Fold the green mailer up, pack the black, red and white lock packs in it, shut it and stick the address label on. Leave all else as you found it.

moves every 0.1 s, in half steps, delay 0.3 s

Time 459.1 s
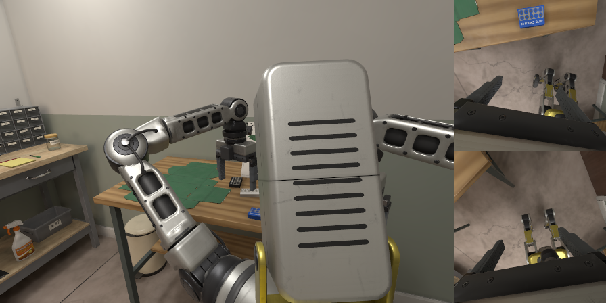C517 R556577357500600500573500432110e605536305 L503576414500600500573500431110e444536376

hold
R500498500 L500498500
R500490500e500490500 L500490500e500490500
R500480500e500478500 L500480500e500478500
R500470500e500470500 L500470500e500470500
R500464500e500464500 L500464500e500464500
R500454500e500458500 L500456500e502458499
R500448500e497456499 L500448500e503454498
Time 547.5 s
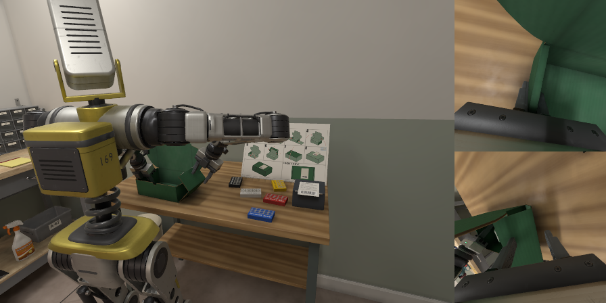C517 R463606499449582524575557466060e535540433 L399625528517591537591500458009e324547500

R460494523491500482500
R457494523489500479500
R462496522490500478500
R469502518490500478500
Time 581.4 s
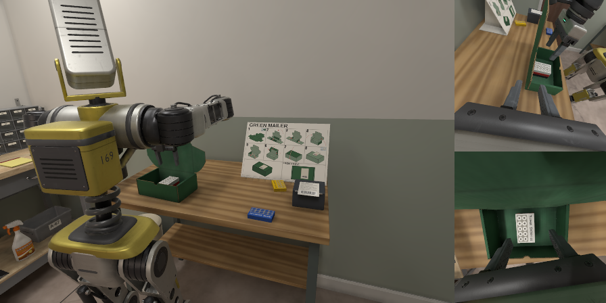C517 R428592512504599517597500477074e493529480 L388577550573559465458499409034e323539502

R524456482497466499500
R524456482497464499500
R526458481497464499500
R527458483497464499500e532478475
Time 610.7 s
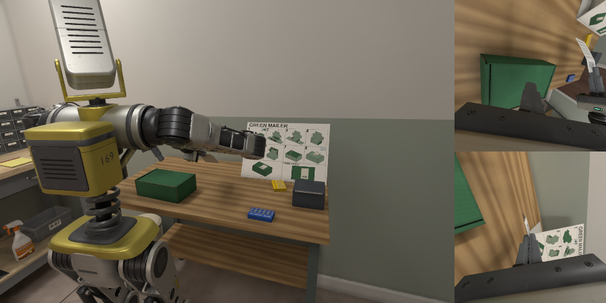C517 R466585516534552578520415548000e517560454 L417593526553581474573441465000e328530504

R470502491502500499500e469522508
R464500492503498501500e455574474
R471500492503500501500e444608443
R477502491e444590446 L500500500
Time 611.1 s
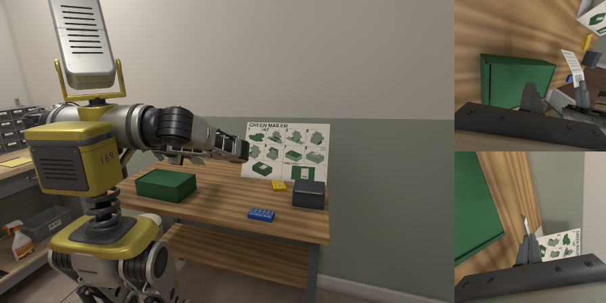C517 R453585512535549580520413545000e505566462 L417593526553581475573441465000e328530504

R457502485505500497500e425574458
R426502476507500496500e395572458
R408502471507502496500e380560461
R402502470507502496500e386538466
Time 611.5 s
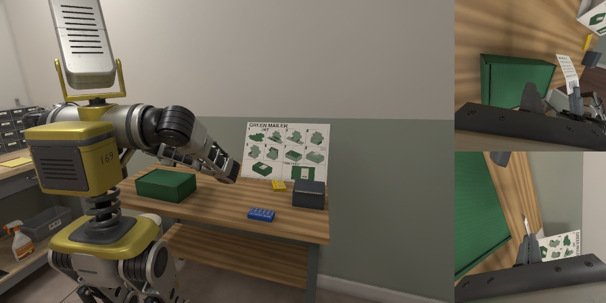C517 R447585510535549580520413544000e494583454 L417593526553581474573441465000e328530504

R428502477508500497500e422520479
R469500489504500500500e470508491
hold
R501500502
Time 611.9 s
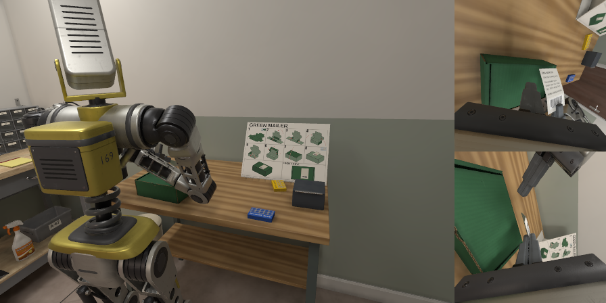C517 R428586504538544582518410540000e470596446 L417593526553581474573441465000e328529504

hold
hold
R500500500
hold
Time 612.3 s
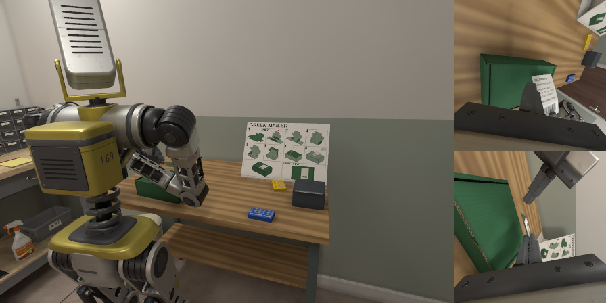C517 R424586503538542582518409538000e466597445 L417593526553581474573441465000e328530504

hold
L501500502
R500500504 L502500506 B498500500
R502500511 L502500511 B495500500
R504500517 L503500515 B492500500
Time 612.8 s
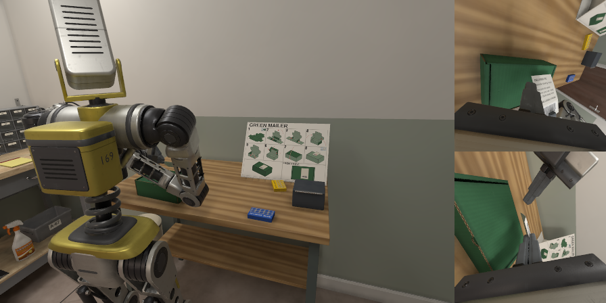C517 R424586503538542582518409538000e466597445 L417593526553581475573441465000e328530504

R506500520 L505500518 B490500500
R506500525 L505500523 B488500500
R505500526 L505500526e520498509 B486500500
R506500525 L505500526 B486500500
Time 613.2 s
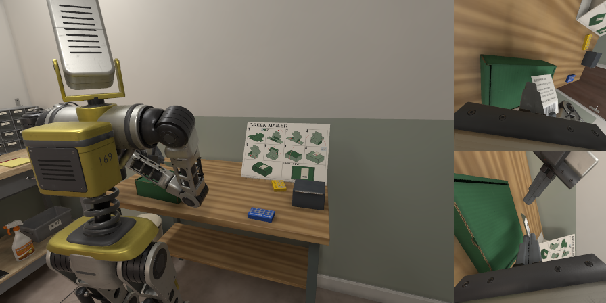C517 R424586503538542582518409538000e466596444 L417593526553581474572441465000e329530503

R506500525 L506498525 B487500500
R505500523 L505500523 B488500500
R503500519 L503500519 B490500500
R501500513 L504500514 B493500500
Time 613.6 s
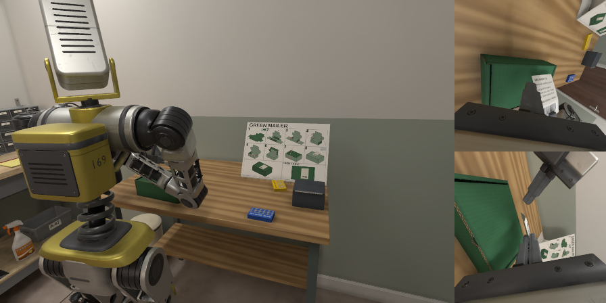C517 R424586503538542582518409538000e465595440 L417593526553581474572441465000e331530498

R503500508 L504500509 B496500500
R500500504 L500502504
hold
R500500500
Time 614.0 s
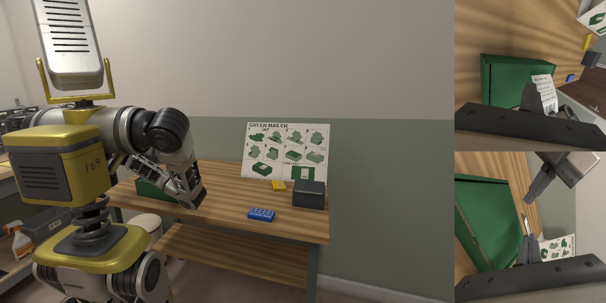C517 R424586503538542582518409538000e465595437 L417593526553581474572441465000e333531495

hold
hold
R500522500e497512481
R498542501e494522461
R498542497e491522456
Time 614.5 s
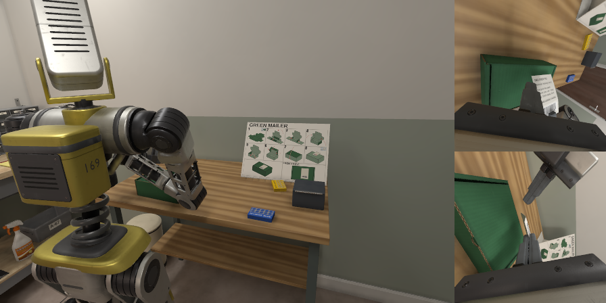C517 R424586503538542582518409538000e465594436 L417593526553581474573441465000e334532495

R496534491e489518460
R494530487495500503500e489512469
R494528487489500505500 L503502498
R494528487489500505500 L523512488
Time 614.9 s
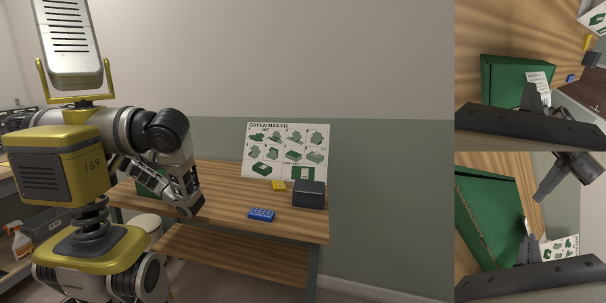C517 R424593502538542582518409538000e464598430 L417593526553581474573441465000e334532495

R495528489491500504500 L545522474500498500500
R498526494492500503500 L553526468
R498524497492500503500 L552530469501498502500
R499522498492500505500 L548538474
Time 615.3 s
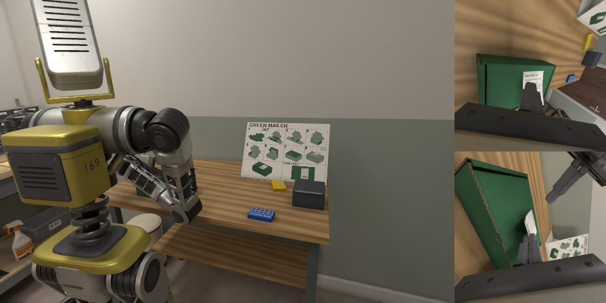C517 R423600500536549579520413544000e462600425 L420595524554581475573441465000e335532495

R500516500492500505500 L538542478500498500500e531514504
R500510500 L520538487
L507530496
L500516500
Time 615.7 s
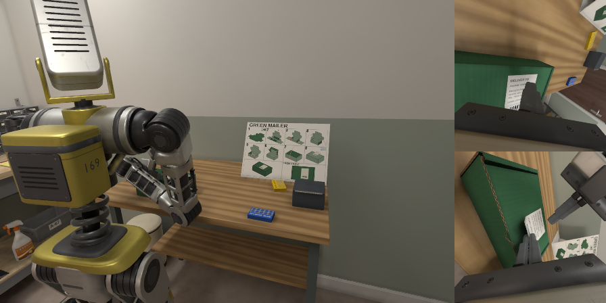C517 R422604499535554577523416549000e461601423 L430601518553581475574442466000e342535496

hold
hold
R501498502498500501514
R500492504
R497492495
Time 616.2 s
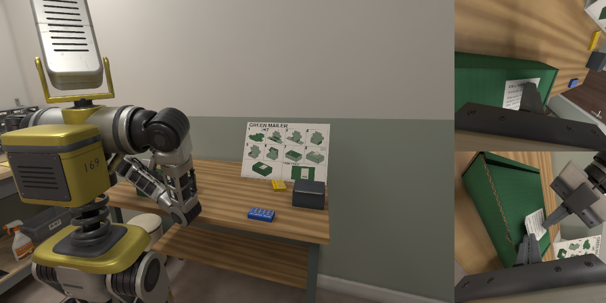C517 R422605499535555576523417550000e461600423 L433607516554581476574441466000e344538496

R493496481
R488500470498500501500e499504498
R490500462497500502500e503504498
R525494460494500502500e517510470
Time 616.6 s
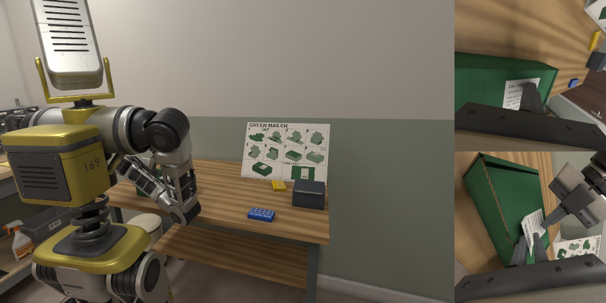C517 R422604498535556575524417551014e461600423 L433607516554581476573441466000e344538496

R563488462492500503500e534512450 L500502500
R580482470491500504500e541510450 L498488497
R584478479489500505500e531508452 L494474487
R587476487489500505500e520506457 L483476466
